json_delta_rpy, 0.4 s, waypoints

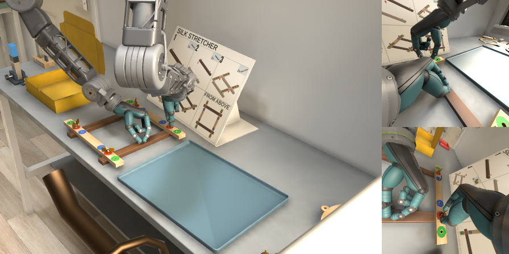R 156 -70 853, 0 0 -100, 29 96 0, 8, tips 13 30 125, 15 63 125, 6 44 75, -10 40 66. L 43 -89 824, -11 -62 -77, -98 18 0, 0, tips 19 -39 122, 17 -54 122, 7 -44 73, -10 -41 65. Base. Camera -464 -1223 1599, 45 74 -51, 85 -52 0

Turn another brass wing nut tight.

{"right": {"position": {"x": -1.7, "y": 1.0, "z": -2.0}, "rotation": {"roll": 0.1, "pitch": 0.0, "yaw": -17.0}, "grip": 0.00, "thumb": {"thumb_x": 7.0, "thumb_y": 3.0, "thumb_z": 0.0}, "index": {"index_x": -0.1, "index_y": -2.6, "index_z": 0.0}, "middle": {"middle_x": -0.1, "middle_y": -0.1, "middle_z": 0.0}, "ring": {"ring_x": 0.0, "ring_y": -0.2, "ring_z": -0.3}}, "left": {"position": {"x": -4.6, "y": 2.4, "z": -11.1}, "rotation": {"roll": 1.5, "pitch": 0.6, "yaw": -0.3}, "grip": 0.07, "thumb": {"thumb_x": -4.5, "thumb_y": 7.6, "thumb_z": 1.9}, "index": {"index_x": -1.9, "index_y": -8.4, "index_z": 2.9}, "middle": {"middle_x": 0.0, "middle_y": 0.0, "middle_z": 0.1}, "ring": {"ring_x": 0.0, "ring_y": 0.0, "ring_z": 0.1}}, "base": {"forward": -0.1, "left": 0.4, "turn_left": 0.0}}
